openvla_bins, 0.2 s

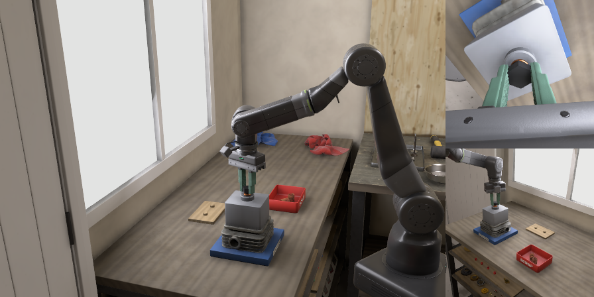R 77 125 1462, 3 95 31, -74 -19 65, 25. Base. Camera 785, -4 -95 -31

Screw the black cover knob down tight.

128 128 128 131 204 153 0 128 128 128
